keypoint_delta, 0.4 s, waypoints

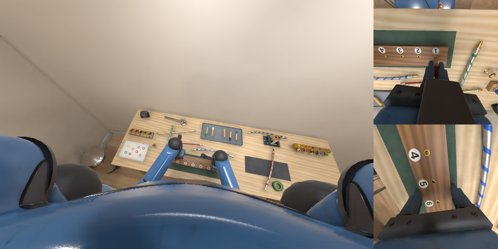R 183 900 189, 0 100 0, 20 0 98, 70. L -59 838 238, 0 100 0, -93 0 36, 13. Base. Camera 920, 0 86 50, 100 0 0

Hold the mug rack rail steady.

R500503500503501512499501488 L500500501490500504510500496 B500500500
